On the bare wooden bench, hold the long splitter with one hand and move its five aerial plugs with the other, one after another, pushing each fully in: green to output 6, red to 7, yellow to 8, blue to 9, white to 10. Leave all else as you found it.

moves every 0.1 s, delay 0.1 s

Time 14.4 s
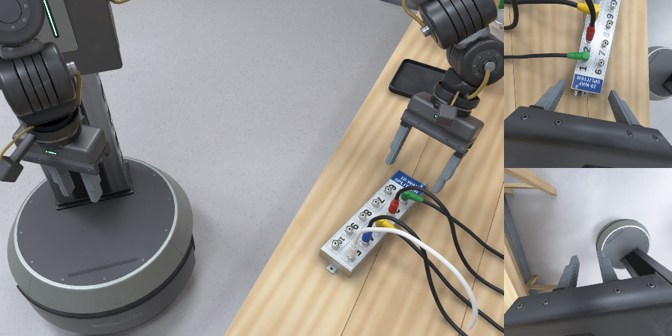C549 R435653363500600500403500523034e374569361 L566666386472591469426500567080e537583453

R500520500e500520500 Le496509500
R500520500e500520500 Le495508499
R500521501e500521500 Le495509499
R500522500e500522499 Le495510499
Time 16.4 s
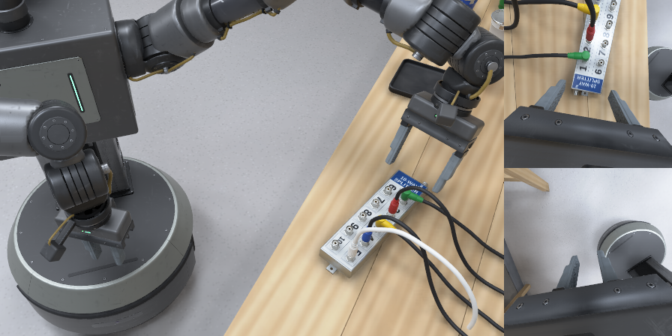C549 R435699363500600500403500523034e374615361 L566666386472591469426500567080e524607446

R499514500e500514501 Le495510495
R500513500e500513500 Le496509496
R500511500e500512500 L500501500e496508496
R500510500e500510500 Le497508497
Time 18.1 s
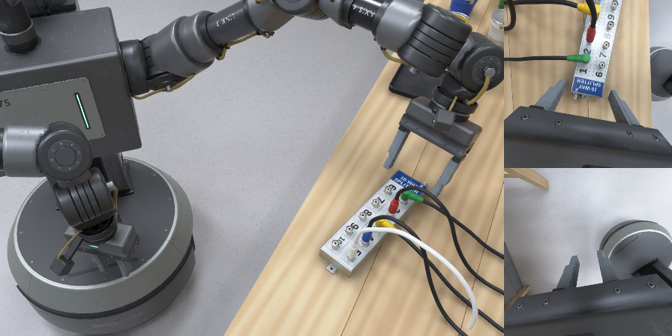C549 R437708363505600499403506523034e372624360 L565669384471590468426500567080e522614444

R519488506496500485500 L497506497500500500460
R522486507495500482500 L498501499500500500460
R523486508495500482500 L497499502500499500500
R522485508496500482500 L493499504500498500460
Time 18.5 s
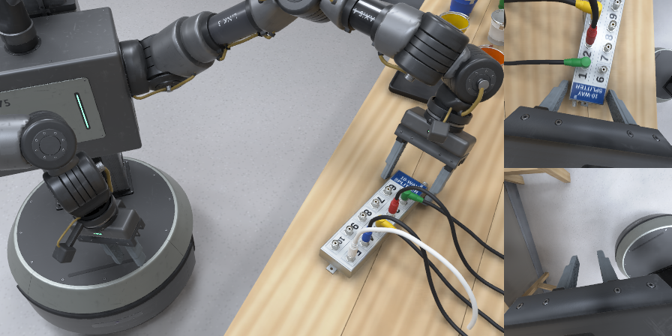C549 R446703366529595493407530522034e367624357 L563672383471590469426500568060e522614445

R522485508496500481500 L488500507500497500490
R522484507495500481500 L483500510500497500490
R522484507495500482500 L477500513500495500490
R523484508495500482500e497503498 L473500516500494500500
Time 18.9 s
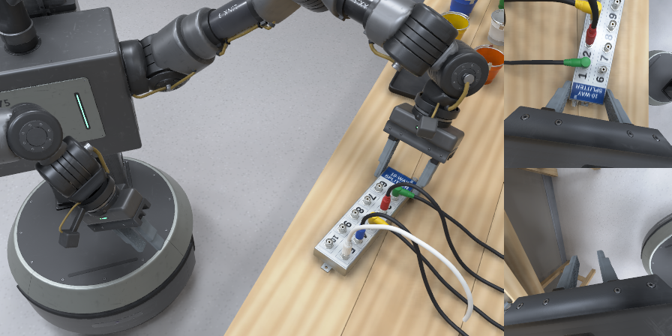C549 R456696370554583487419556520034e364625354 L558672386474591467422500563060e523611457

R522483508495500481500e498504498 L471500517499494501500
R521483508495500481500e500506497 L471499517499494501500
R521483508496500482500 L470499517499494501500
R521483508496500482500 L471499517499495501500
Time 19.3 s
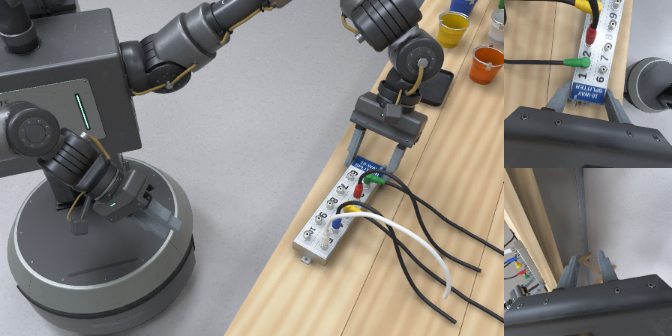C549 R466689373575564482438577515034e364627353 L545672394478591465416501554060e524614476

R521483507495500481500 L472499516499496501500
R521483507495500481500 L474499515499496501500
R520483508495500481500 L478499512
R520482509495500482500e509519496 L483499510499499501500
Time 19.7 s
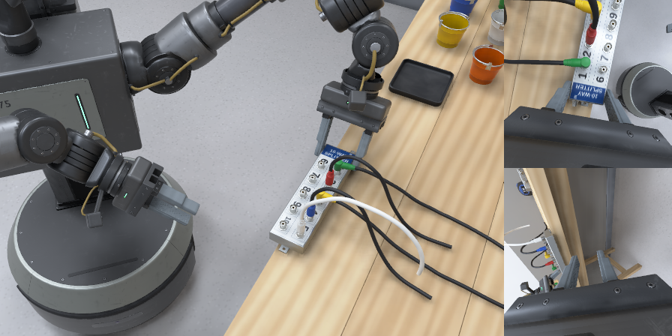C549 R475681377589539478462592510034e368635351 L533672400481591463412501547060e525619487

R520482509495500482500e510520497 L487499507
R520483508495500482500e509522496 L492499505
R520486506496500484500e511518499 L496499501
R521489502497500487500
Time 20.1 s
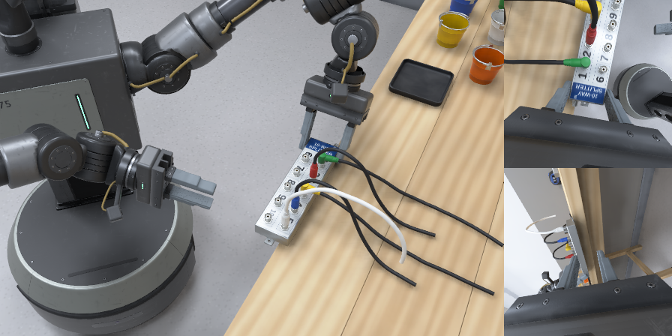C549 R484674380596513476488599504034e373643351 L528672403481591462411500546060e525620490

R524492500497500491500 L499499500
R526496497498500494500
R525500496
R522501495
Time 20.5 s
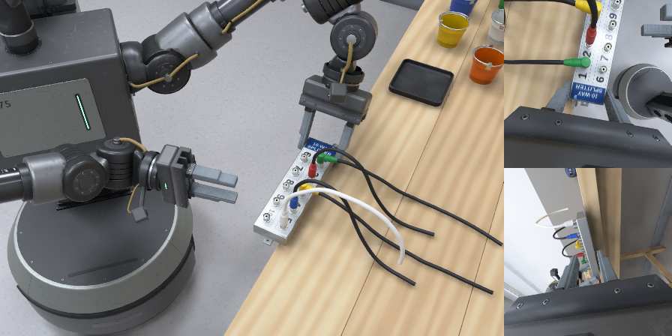C549 R495671380597501475500600501034e380646354 L528672403481591462411500546060e525620490

R516501495
R509501497
R504500499
hold
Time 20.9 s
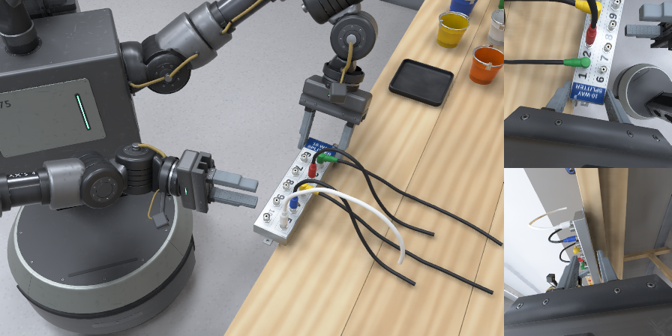C549 R501671378597500476500600501034e382648356 L528672403481591462411500546060e526620490

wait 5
L499498500
hold
hold
R504500499
R510500497e506499505
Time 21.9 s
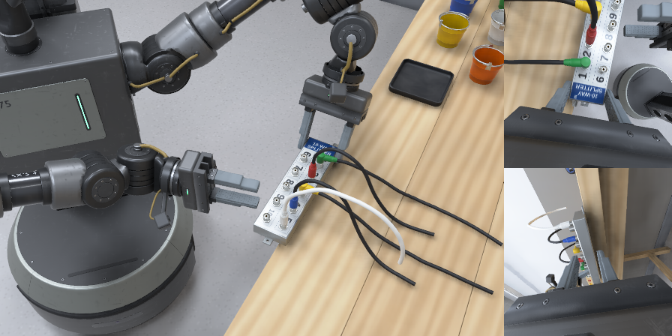C549 R501671378597500476500600501034e383648356 L528672403481591463411500546060e525620490

R515500496500499500500
R517499495
R517499495
R515499496
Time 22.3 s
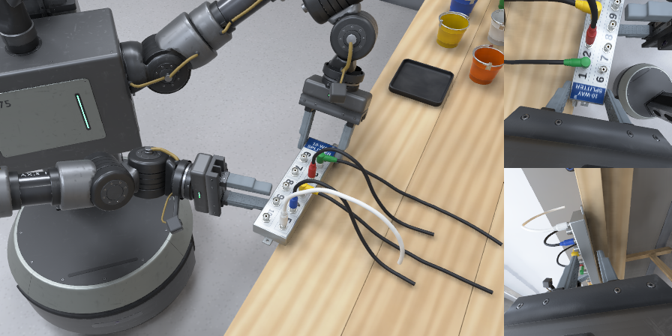C549 R508671377597500476500600501034e387649359 L528672403481591463411500546060e525620490

R514499496
R513500496
R510500497
R507500498
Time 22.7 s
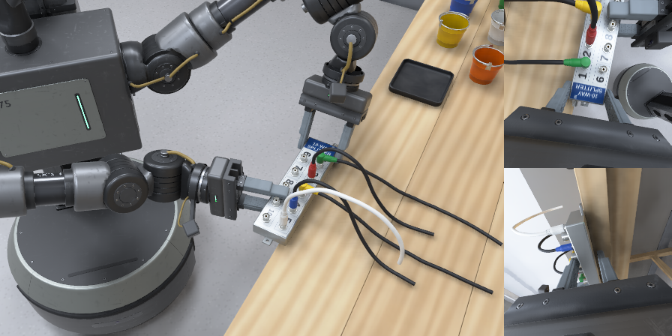C549 R515671375597500476500600501034e391652362 L528672403481591463411500546060e525620490

R503499499
hold
R500499500500500500466
hold
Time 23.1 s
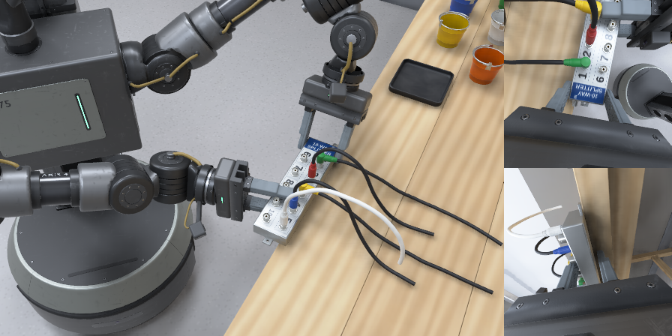C549 R516671375597500477500600501034e391652362 L528672403481591462411500546060e525620490

hold
hold
hold
hold
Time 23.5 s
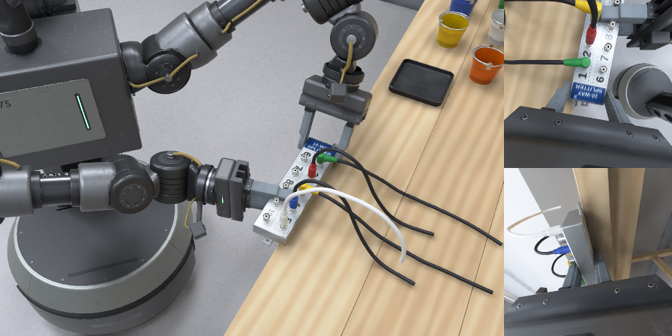C549 R516671375597500477500600501022e391652362 L528672403481591463411500546060e525620490

hold
hold
R499499499
hold
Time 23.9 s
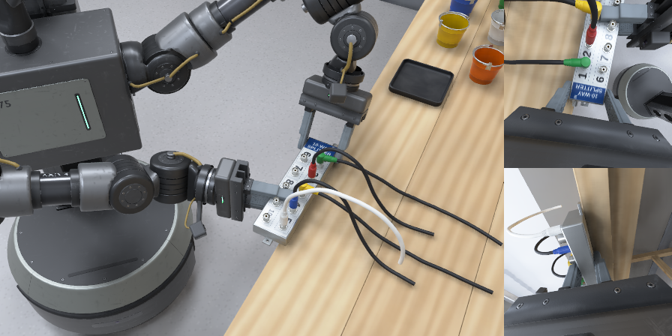C549 R516671375597500477500600501022e391652362 L528672403480591463411500546060e525620490

hold
L500499501499501500513
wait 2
L499499500500500500500
L500497502
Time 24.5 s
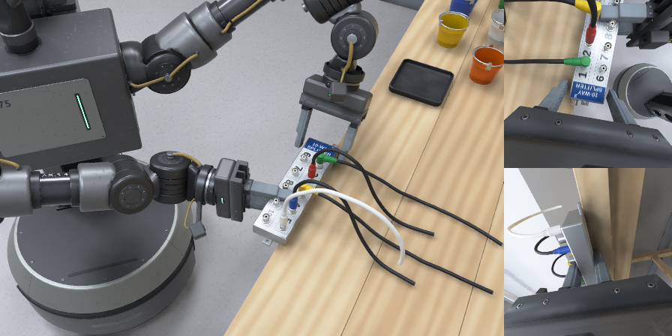C549 R516671374597501477500600501022e391652362 L528671403480590462412500547073e525620490

R499500500 L502492505
R499501501 L503487508500499500500
L503484510500497500500e489489509
R499502500501500501500 L501484509500493500460e487488511
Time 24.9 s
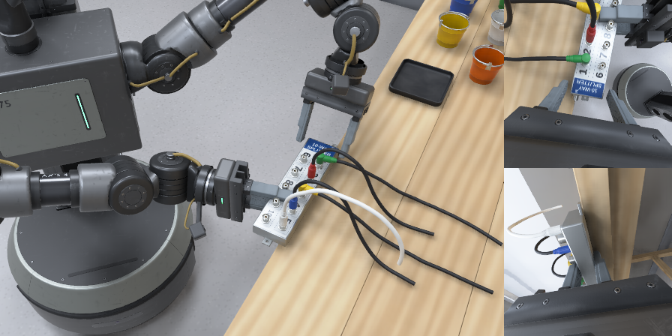C549 R516671374597500477500600500022e391652362 L529667405481591462411500545073e523617493

L498488506501488500460
L496493503501484500460
L494494501501482500467
L494494501501482501500
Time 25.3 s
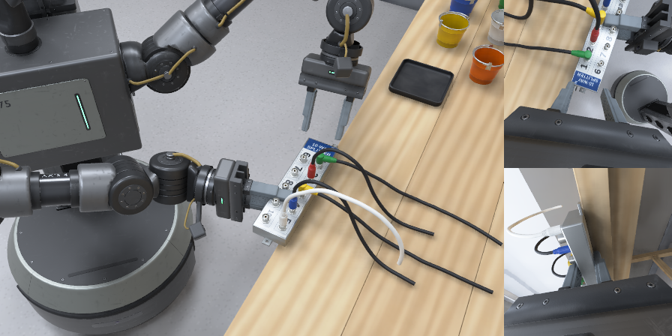C549 R516671374597500477500600500022e391652362 L528663408488591460404500527036e520616496

L494494501501483501500
L494494501501483500500
L494494501501483500500e489488503
L494495500501483500500
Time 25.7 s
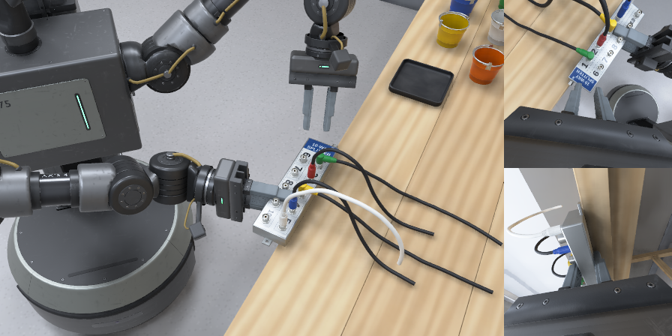C549 R516671374597500477500600500022e391652362 L525660408499591459400499500024e517612498

L495496498501483500500
L497497495501482500500
L499498491501482500500
L499499488500482500500
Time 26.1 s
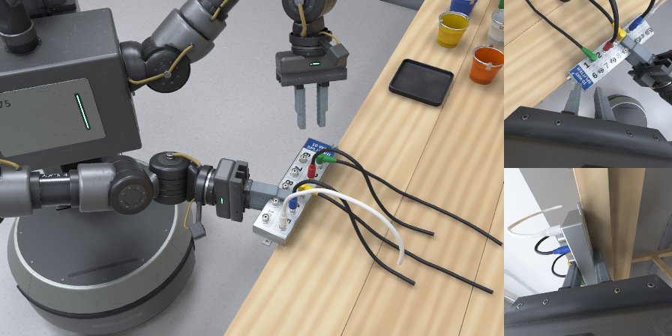C549 R516671374597500477500600500022e391652362 L524658407510592462404499473024e513607495

L499500488500483501500
L500500489501483501500
L500500488501483500500
L500500488501483500500
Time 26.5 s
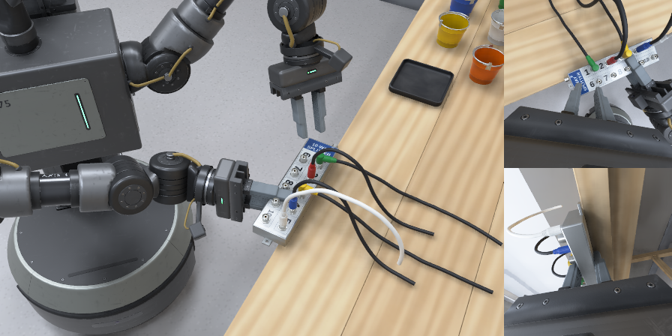C549 R516671374597500477500600500022e391652362 L524659402519592467414499448024e509601486

L500500489501482500500
L500500490500484500500
L499500492500489500500
L500500496500493500500
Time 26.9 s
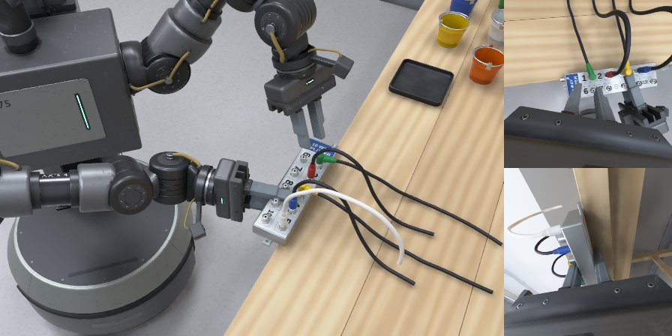C549 R516671374597500477500600500022e391652362 L524659397526593473429499429024e506596478

hold
hold
R500504500501500502500 L501505496500499500500
R500506501 L503510492500497500500
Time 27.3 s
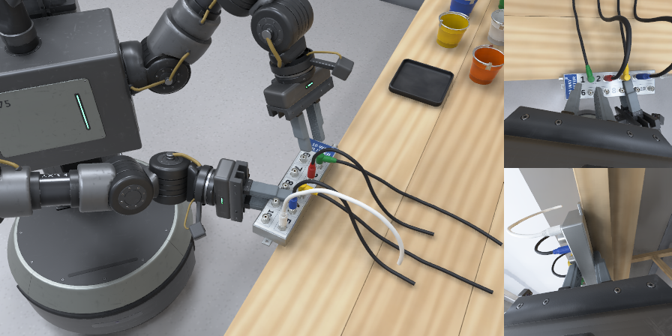C549 R516671374597500477500600500022e391652362 L524659396528593474433499426024e506596476

R500508500502500503500 L505512491500497500500e509506488
R500510500502500504500 L507510492e514510489
R500513500502500504500 L508506493e510508491
R500514500503500505500 L508503493
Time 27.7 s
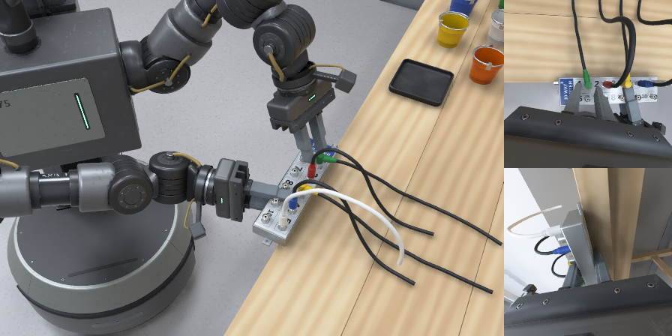C549 R516671374597500477500600501022e391653362 L526663393528593475435499424024e510598472

R500515500
hold
hold
hold
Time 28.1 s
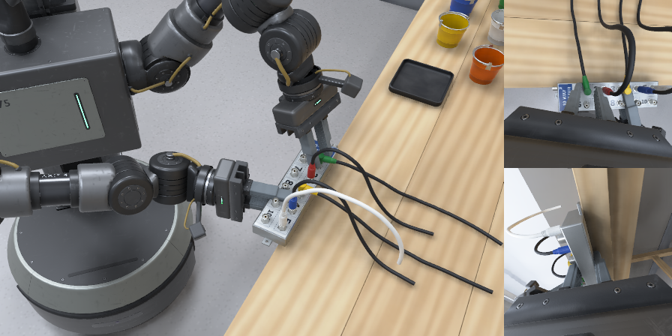C549 R516671374597500477500600501022e391653362 L527663392529593475435499424024e510599471

hold
L502502498
L503503497
hold
hold
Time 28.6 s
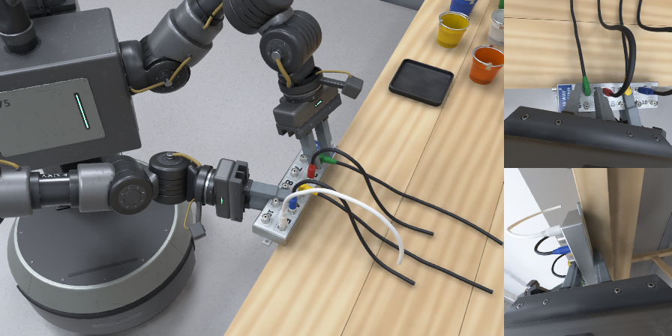C549 R516671374597500477500600501022e391653362 L528664392528593475435499424024e510599471

hold
L501501498500500500476
hold
hold
hold
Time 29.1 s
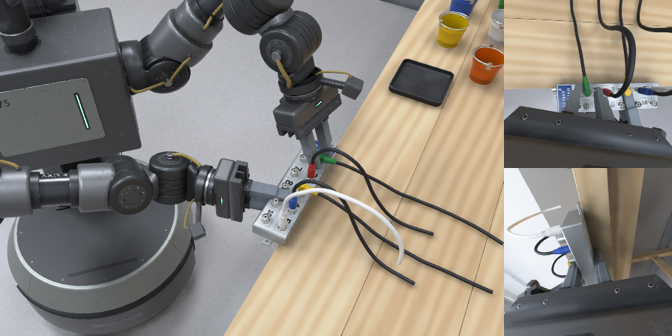C549 R516671374597500477500600501022e391653362 L528664392529592475435500424015e510599471

hold
hold
L501500498
L501497498
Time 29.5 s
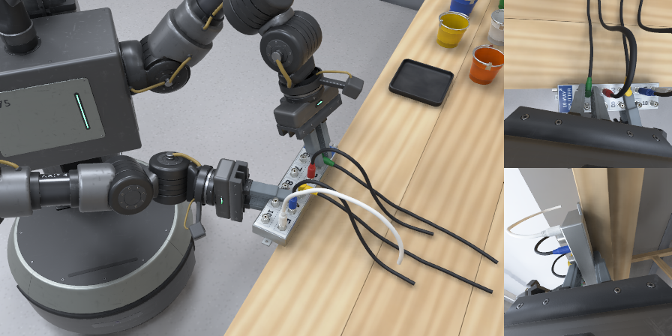C549 R516671374597500477500600501022e391653362 L528664392529592475435500424012e510599470

L501492498
L501486498500500500500
L500483499
L500488499
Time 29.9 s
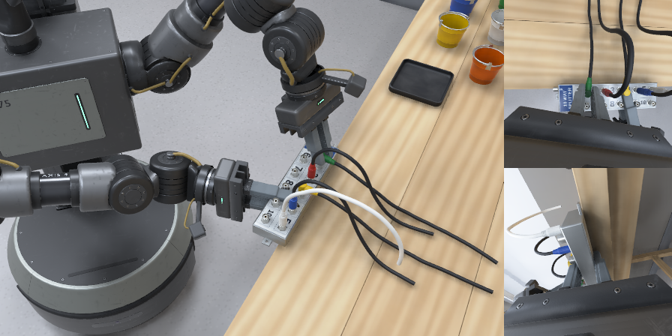C549 R516671374597500476500600501022e392653362 L528659391528593475435500424012e508597471

R500514501 L500495500
R500512501502500504500e499499500 L496500502500502500500
R500510501e500497501 L491503505500504500500
R500507500501500503500 L488505506500504500500
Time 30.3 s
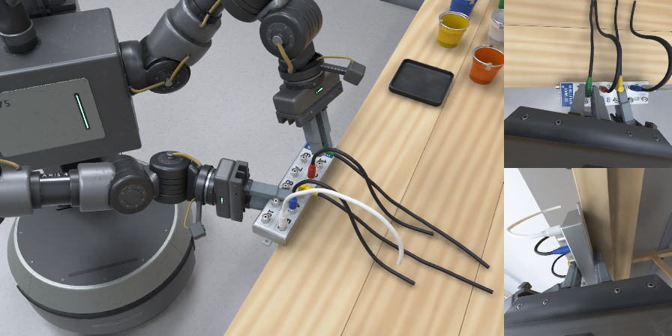C549 R516671374597500476500600501022e391652363 L526657392528593475434500425012e507597473

R499505500 L488507506500504501500
R499503500500500501500 L491507504
R499502500 L495506502
L498504500501501500500
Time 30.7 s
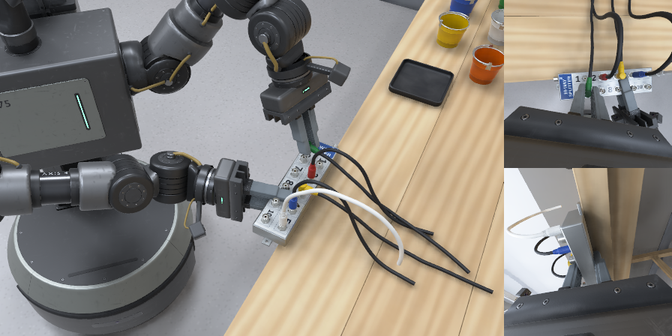C549 R516671374597500476500600501022e391652363 L522660395526593473430499428012e508598475

L499503500
L500502500500500500500
hold
hold
